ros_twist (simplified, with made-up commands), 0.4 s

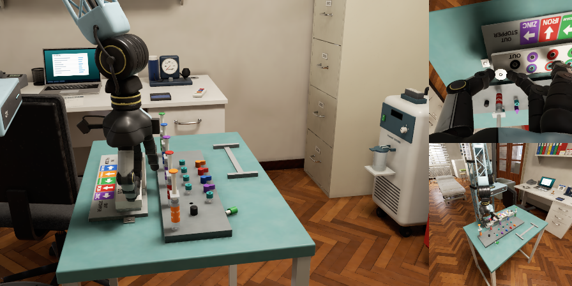R 455 -359 63, 0 0 -100, 29 96 0, 22, tips 0 -23 175, 30 108 170, 0 22 178, -30 110 169. Camera 395 -1228 466, 25 91 -34, 96 -27 -1

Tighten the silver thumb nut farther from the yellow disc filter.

twist: {linear: {x: 0.001, y: 0.002, z: -0.001}, angular: {x: 0.00, y: 0.00, z: 0.72}}
gripper: {position: 0.026}
thumb: {thumb_x: 0.000, thumb_y: -0.017, thumb_z: 0.004}
index: {index_x: 0.000, index_y: 0.008, index_z: -0.007}
middle: {middle_x: 0.000, middle_y: 0.023, middle_z: 0.006}
ring: {ring_x: 0.000, ring_y: 0.006, ring_z: -0.005}
